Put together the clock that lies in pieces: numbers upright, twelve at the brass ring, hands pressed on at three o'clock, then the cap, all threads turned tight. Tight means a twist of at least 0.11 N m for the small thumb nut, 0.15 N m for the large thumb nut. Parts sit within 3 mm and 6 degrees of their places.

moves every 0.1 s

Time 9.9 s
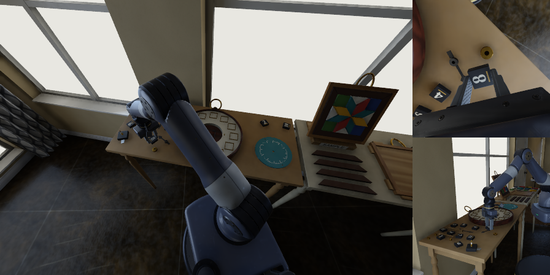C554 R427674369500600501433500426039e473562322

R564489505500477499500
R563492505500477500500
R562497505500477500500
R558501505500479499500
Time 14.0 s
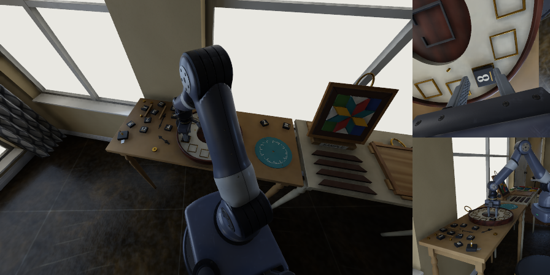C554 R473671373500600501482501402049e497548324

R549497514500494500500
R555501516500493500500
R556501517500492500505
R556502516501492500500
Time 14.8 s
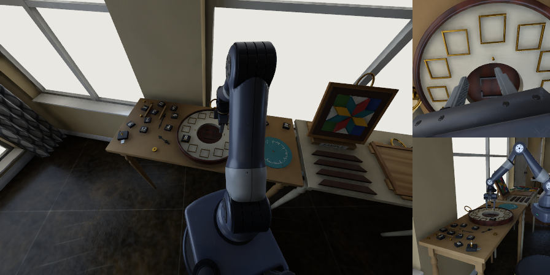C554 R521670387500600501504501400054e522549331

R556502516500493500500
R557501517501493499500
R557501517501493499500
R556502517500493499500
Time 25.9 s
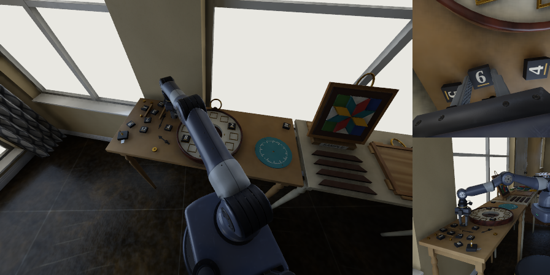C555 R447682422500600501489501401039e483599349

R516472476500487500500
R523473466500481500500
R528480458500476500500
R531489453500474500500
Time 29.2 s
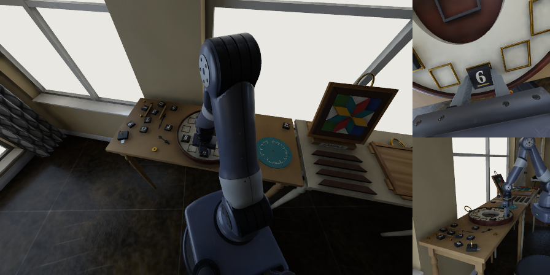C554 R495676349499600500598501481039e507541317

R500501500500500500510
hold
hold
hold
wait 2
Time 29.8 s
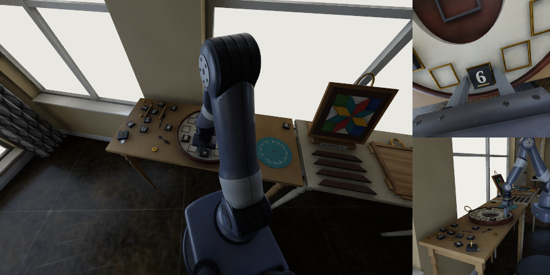C554 R495676349499600500598501481049e507541317

R501496500
R503490501500502500500
R512486504500509500500
R524486510500518500500
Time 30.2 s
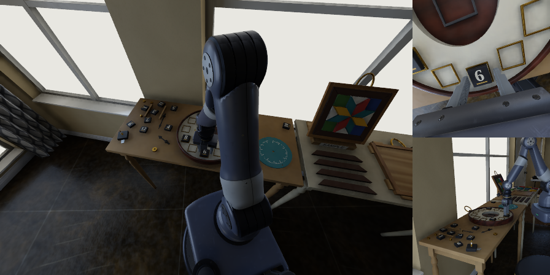C554 R497672350499600500597501475049e509538314

R539492517500530500500
R552498522500540500500
R558501524500544500500
R560501524500545500505
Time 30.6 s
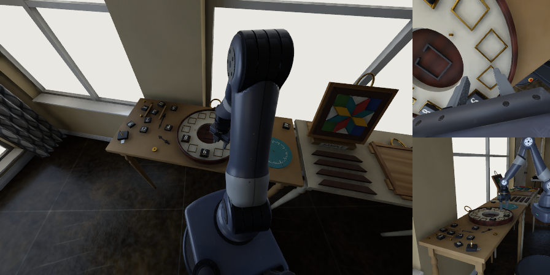C554 R518670358499600501569501428049e521538316

R560502525500545499500
R559502525499545499500
R560503525499546499500
R560503525500545499500
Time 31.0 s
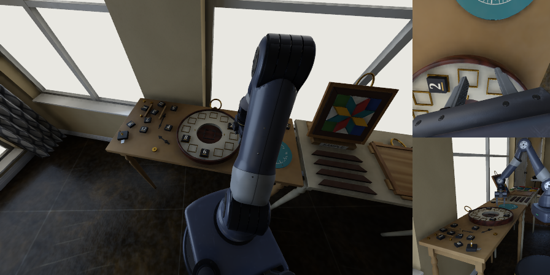C554 R543670369499600500508500400054e534542321

R560503525500545499500
R560504525500545499500
R560505525500545499500
R560506525500546500500
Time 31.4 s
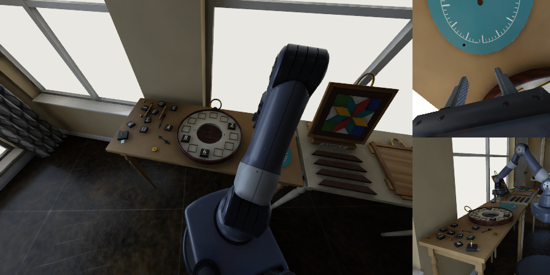C554 R570671380500600500444500417054e547550327

R559506525500546500500
R558506524500544499500
R559506524500544499500
R558506524500545500500
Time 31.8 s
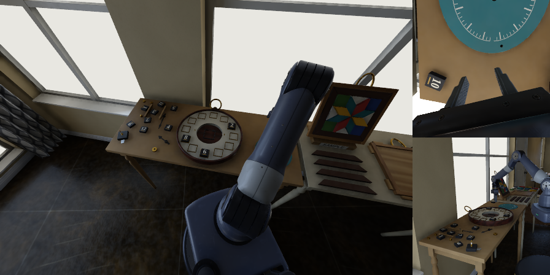C554 R596674390500600500404500472054e561563333

R557506524500544500500
R555506523500542499500
R542505518500532499500
R529504513501523499500
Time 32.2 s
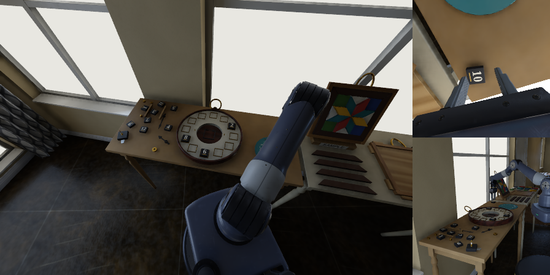C555 R618676399500600499405501531054e573582338

R514502506501512499500
hold
hold
hold
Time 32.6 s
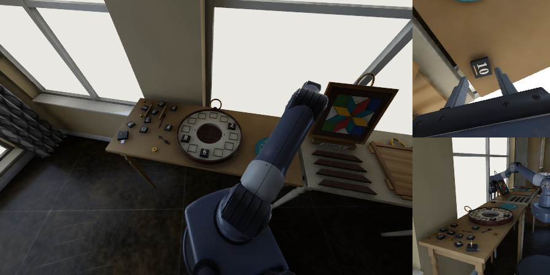C555 R622676401501600499409501542054e574586339

hold
R499504499
R498508498
R497512497500501500500
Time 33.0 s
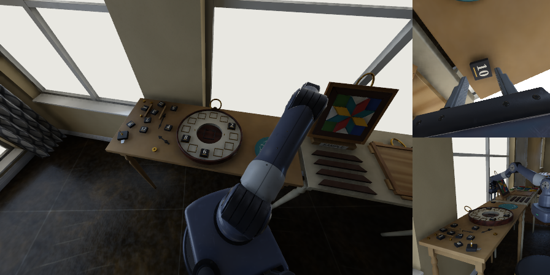C555 R622678400501600499409501541054e574586339

R498514497
R499514499
R499512499
R499507500
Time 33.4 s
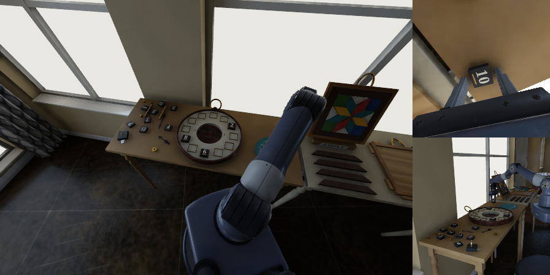C555 R621684400501600499409501542054e575588339

R500503500
hold
R500501499500500500460
R500501499500500500460
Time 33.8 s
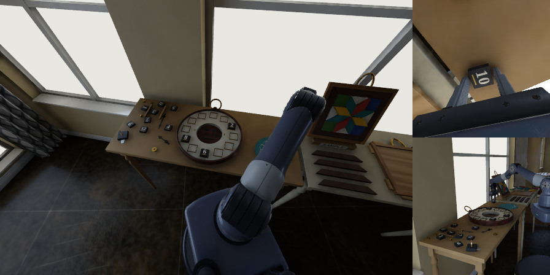C555 R621684400501600499409501542044e575588339

R500500499500500500460
R500500500500500500460
hold
hold
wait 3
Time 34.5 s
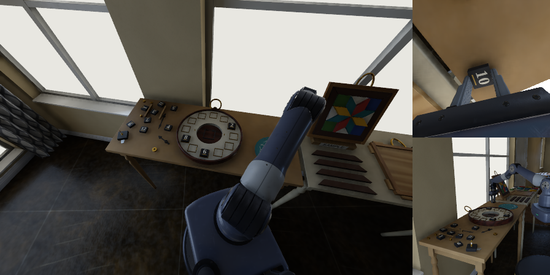C555 R621684400501600499409501542039e575589339

R499500499
hold
hold
hold
R498496499500501500500
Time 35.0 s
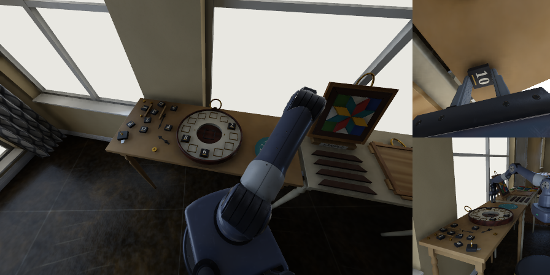C555 R621684400501600499409501542039e575588339

R494491500500502500500
R481488501500505500500
R466487501500509500500
R452488501500512500500
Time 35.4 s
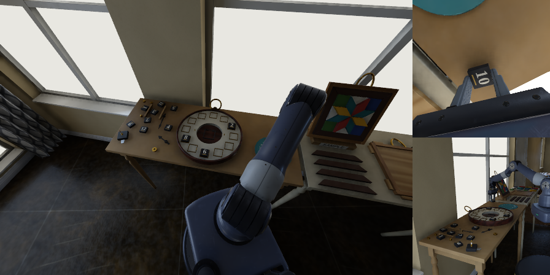C555 R613679400501600499413501549039e570581339

R443489502500514501500
R440491502500516501500
R441492501500516500500
R440491501500516500500
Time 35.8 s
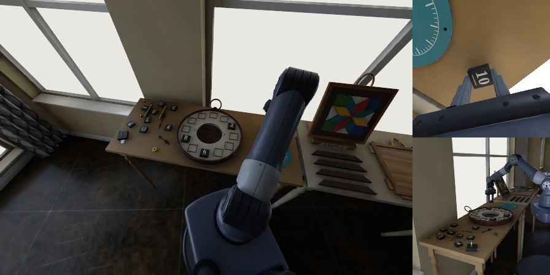C555 R588675401501600500426501568039e557568339

R440491502499515501500
R440491502499515501500
R441492501500516501500
R440493501500516501500
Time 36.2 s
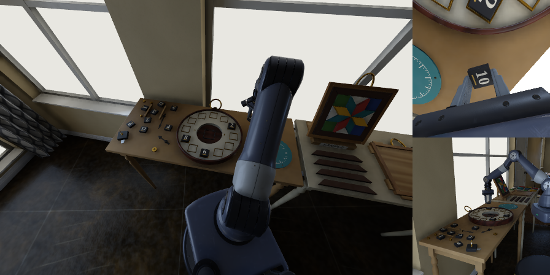C555 R562670402501600499444501583039e543560338

R440495502500515500500
R441497502500515500500
R440499502500516501500
R441500502500516501500
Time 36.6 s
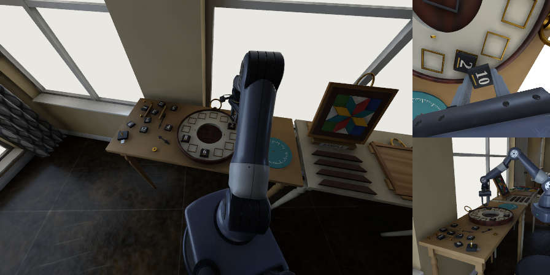C555 R535669403501600499466501594039e529557338

R441501501500516500500
R440502501500516500500
R439502502500516501500
R441502502500515501500
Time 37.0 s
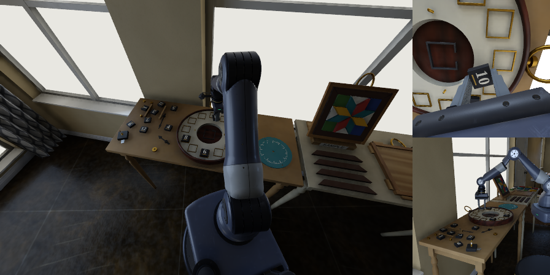C555 R509669405501600499489501599039e516558339

R441502502500515501500
R441504502500516500500
R445504502500515500500
R456505501500511501500
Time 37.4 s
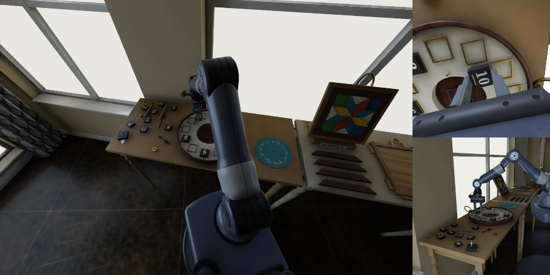C555 R484670406501600499512501599039e503562340

R471504500500508501500
R486503500
hold
hold
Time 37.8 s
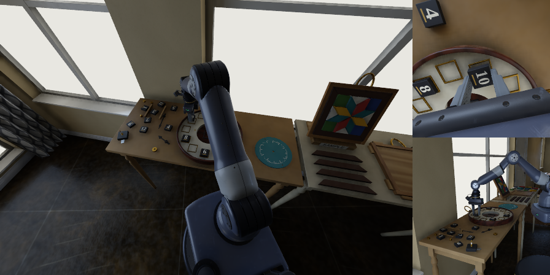C555 R476671406500600499519501598039e499565340

hold
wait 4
R502504500
R502508500500501500500
R502511500
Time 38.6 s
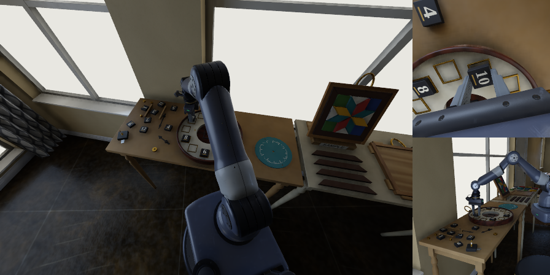C555 R476673406500600499520501598039e499566341

R502511500
R501509500
R500507500
hold
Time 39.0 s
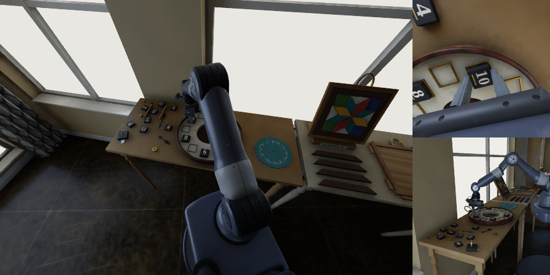C554 R476676406500600499520501598039e498567342

hold
R501502499
R501498499
hold
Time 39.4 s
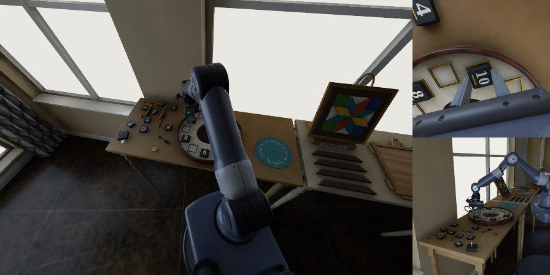C555 R476676406499600499520501598039e499567342

hold
R500502499
R500503499
R500503499
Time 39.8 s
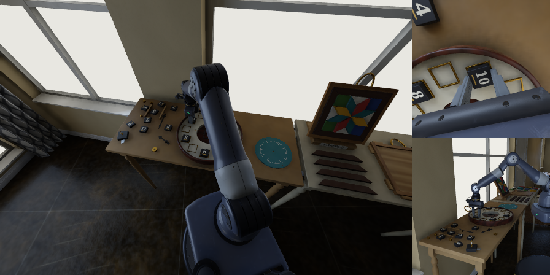C555 R476676406500600499520501598039e498567342

hold
hold
R501502500500500500510
hold
hold
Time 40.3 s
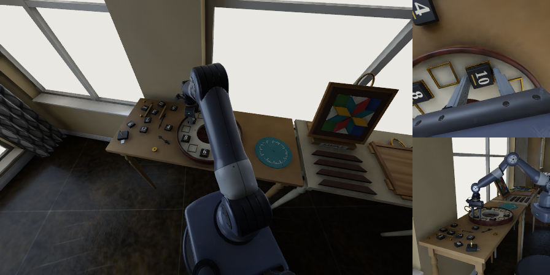C554 R476677406500600499520501598049e498568342

hold
hold
hold
R500495499
R499490498
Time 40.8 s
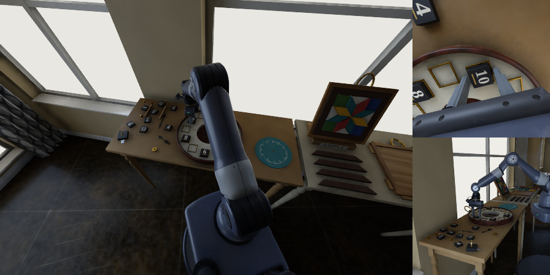C555 R476675406500600499520501598049e498567342

R494486491500498500500
R488485481500495500500
R479489467500491500500
R472495457500488500500
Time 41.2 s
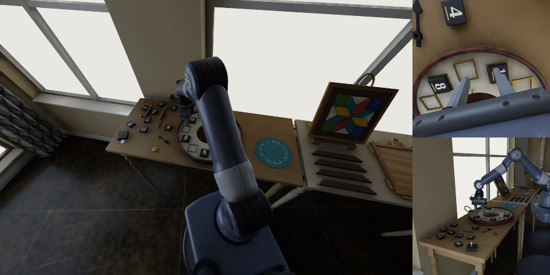C555 R469670395500600499510501599049e496560336

R468498451500487500500
R468499450500487500523
R468499450500487500500
R468499450499487500500
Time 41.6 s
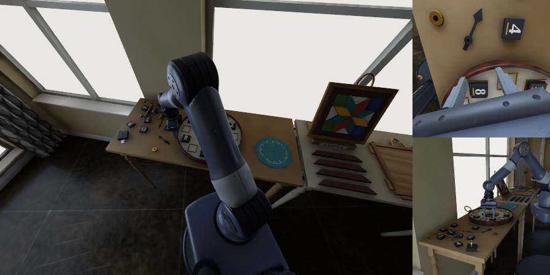C554 R455669374501600500490500599062e489553324

R468499450499487501500
R468499451499487501500
R468498451500487500500
R468499451500487500500
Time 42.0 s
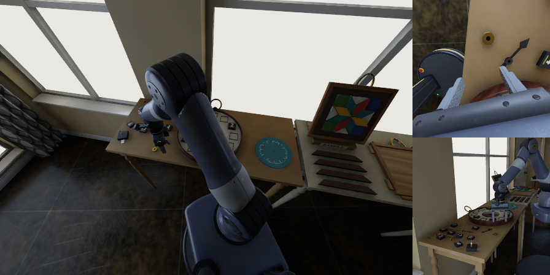C554 R440668352500600500470500595072e482548313

R468499449499487500500
R469499451499488500500
R467499450500487501500
R468499451500487501500
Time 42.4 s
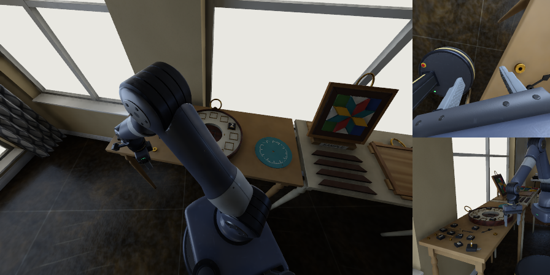C554 R426667331500600500452500588072e475547302

R468499450499487500500
R470499453499488500500
R477499464499491500500
R484500475499493500500
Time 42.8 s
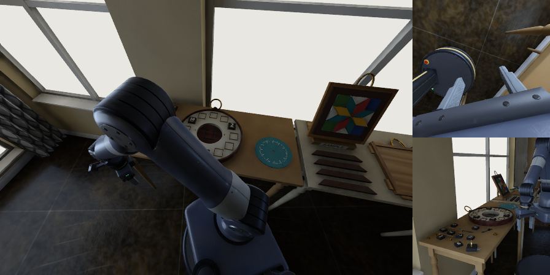C554 R414667313501600500439501579072e469547292

R493500488
R499501496500499501500
R501501500
hold
R500500501
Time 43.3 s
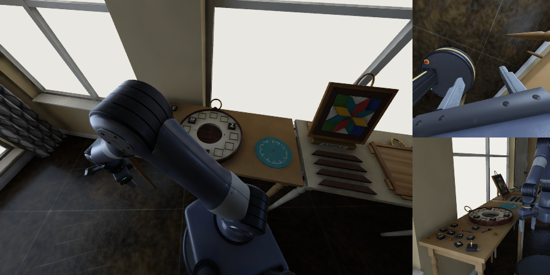C554 R413667311500600499437501578072e468548290

hold
B501502498
B503510491
B507520482
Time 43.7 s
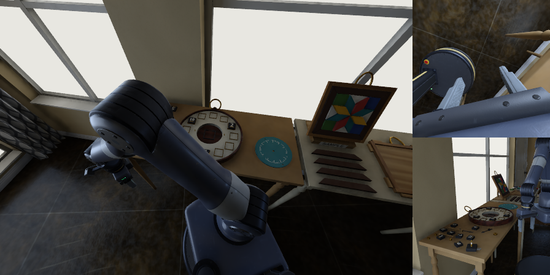C554 R411667312500600499437500578072e467548290

B511530473
B515539465
B518547457
B521553451
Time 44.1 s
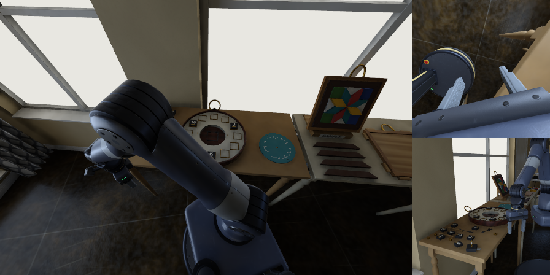C554 R413662316500600499438501579072e470543294

B523558447
B525561444
B525561443
B525561443
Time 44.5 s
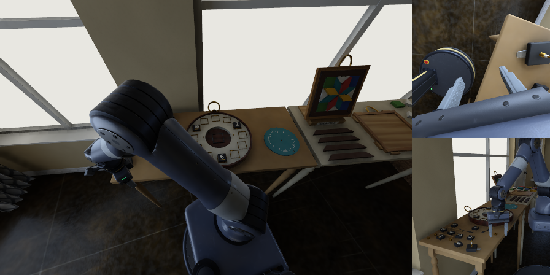C554 R414665312500600499438501578072e472546289

B523558446
B521554451
B519548456
B516540463
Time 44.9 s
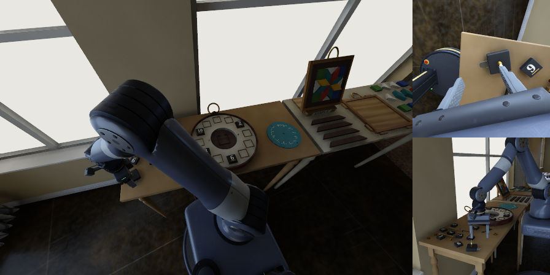C555 R415666313500600499437501577072e473546292

B511530472
B507521481
B504511490
hold
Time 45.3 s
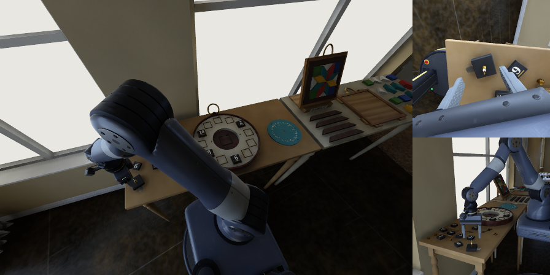C554 R419666314500600499437501578072e474547293

hold
R501502500
R501509502
R501517503
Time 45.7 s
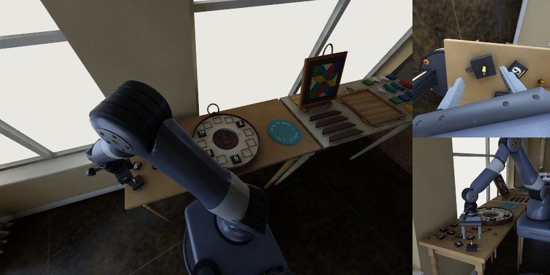C554 R418668314500600499437501578072e473548294

R501523504
R501525505
R501523504
R501520502501500501500
